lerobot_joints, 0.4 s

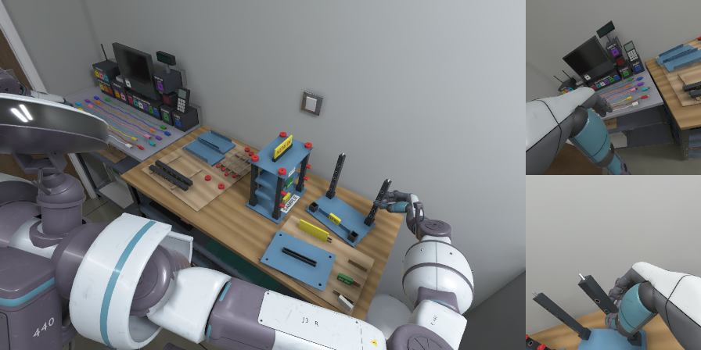R joints 144 96 -130 80 156 -31 -5, 671 -730 151, 47 74 -49, 84 -55 -3, 14, tips 21 38 153, 34 72 154, 9 73 154. L joints 57 103 -27 115 87 -53 24, 600 549 242, -1 0 -100, -100 0 1, 119, tips 21 14 152, 30 -130 154, 6 -130 154. Torso joints 433. Base. Camera -126 -452 890, 72 16 -67, 26 -96 5
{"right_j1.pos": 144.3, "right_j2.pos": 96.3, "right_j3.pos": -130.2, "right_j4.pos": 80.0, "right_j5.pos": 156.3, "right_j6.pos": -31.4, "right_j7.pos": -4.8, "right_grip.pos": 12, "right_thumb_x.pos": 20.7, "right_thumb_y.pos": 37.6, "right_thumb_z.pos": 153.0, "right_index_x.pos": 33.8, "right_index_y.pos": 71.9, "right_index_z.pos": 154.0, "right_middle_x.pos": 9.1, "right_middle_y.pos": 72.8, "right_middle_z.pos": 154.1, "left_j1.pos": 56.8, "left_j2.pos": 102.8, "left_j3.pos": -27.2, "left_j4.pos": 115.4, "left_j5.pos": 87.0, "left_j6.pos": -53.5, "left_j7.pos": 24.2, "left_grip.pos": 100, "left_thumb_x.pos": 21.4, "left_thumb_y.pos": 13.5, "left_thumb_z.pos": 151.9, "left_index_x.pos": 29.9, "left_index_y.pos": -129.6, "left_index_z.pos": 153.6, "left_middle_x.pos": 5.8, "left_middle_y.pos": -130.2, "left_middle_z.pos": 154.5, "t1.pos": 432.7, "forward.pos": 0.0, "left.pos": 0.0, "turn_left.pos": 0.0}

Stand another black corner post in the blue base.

{"right_j1.pos": 144.3, "right_j2.pos": 96.2, "right_j3.pos": -130.7, "right_j4.pos": 79.8, "right_j5.pos": 157.1, "right_j6.pos": -31.3, "right_j7.pos": -5.6, "right_grip.pos": 13, "right_thumb_x.pos": 20.7, "right_thumb_y.pos": 36.4, "right_thumb_z.pos": 153.1, "right_index_x.pos": 33.8, "right_index_y.pos": 72.9, "right_index_z.pos": 154.1, "right_middle_x.pos": 9.2, "right_middle_y.pos": 73.9, "right_middle_z.pos": 154.1, "left_j1.pos": 56.8, "left_j2.pos": 102.8, "left_j3.pos": -27.2, "left_j4.pos": 115.4, "left_j5.pos": 87.1, "left_j6.pos": -53.5, "left_j7.pos": 24.2, "left_grip.pos": 100, "left_thumb_x.pos": 21.4, "left_thumb_y.pos": 13.5, "left_thumb_z.pos": 151.9, "left_index_x.pos": 29.9, "left_index_y.pos": -129.6, "left_index_z.pos": 153.6, "left_middle_x.pos": 5.7, "left_middle_y.pos": -130.1, "left_middle_z.pos": 154.5, "t1.pos": 432.7, "forward.pos": 0.0, "left.pos": 0.0, "turn_left.pos": 0.0}
